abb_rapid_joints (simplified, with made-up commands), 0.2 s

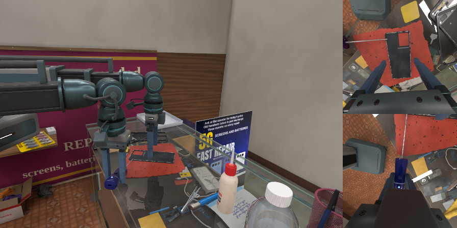R joints -40 64 109 -1 -91 -58, 490 194 39, 0 -2 -100, 99 13 0, 30. L joints 24 65 65 0 -90 -16, 532 388 39, -1 0 -100, -14 99 0, 80. Torso joints 689. Camera 735 -211 378, -21 93 -31, 97 23 3
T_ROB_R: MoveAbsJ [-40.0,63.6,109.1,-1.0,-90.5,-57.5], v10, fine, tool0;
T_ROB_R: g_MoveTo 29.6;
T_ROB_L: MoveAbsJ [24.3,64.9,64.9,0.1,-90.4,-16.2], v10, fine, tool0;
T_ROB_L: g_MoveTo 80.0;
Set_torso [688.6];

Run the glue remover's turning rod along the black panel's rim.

T_ROB_R: MoveAbsJ [-40.1,63.6,109.1,-1.3,-90.7,-57.3], v10, fine, tool0;
T_ROB_R: g_MoveTo 23.0;
